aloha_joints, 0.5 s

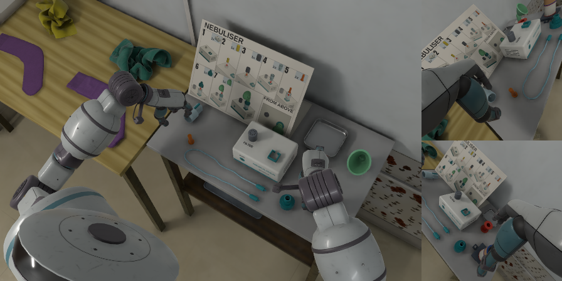R joints 72 35 -50 122 47 -86 31, 638 -13 1002, 0 0 -100, 82 58 0, 119, tips 21 -14 152, 30 130 154, 6 130 155. L joints 12 41 24 120 58 -80 -15, 533 480 887, 1 0 -100, -94 34 0, 35, tips 21 -19 153, 21 -96 154, 9 -54 92. Torso joints 479. Base. Camera 170 -289 2220, 26 41 -88, 74 -66 -9
[0.201, 0.723, 0.426, 2.089, 1.017, -1.396, -0.257, 0.30, 0.021, -0.019, 0.153, 0.021, -0.096, 0.154, 0.009, -0.054, 0.092, 1.265, 0.604, -0.876, 2.125, 0.817, -1.492, 0.534, 1.00, 0.021, -0.014, 0.152, 0.030, 0.130, 0.154, 0.006, 0.130, 0.155, 0.479, 0.000, 0.000, 0.000]

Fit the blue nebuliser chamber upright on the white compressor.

[0.192, 0.755, 0.399, 2.088, 1.029, -1.336, -0.421, 0.30, 0.021, -0.020, 0.153, 0.021, -0.096, 0.154, 0.009, -0.054, 0.092, 1.265, 0.604, -0.876, 2.125, 0.817, -1.492, 0.534, 1.00, 0.021, -0.014, 0.152, 0.030, 0.130, 0.154, 0.006, 0.130, 0.155, 0.479, 0.000, 0.000, 0.000]
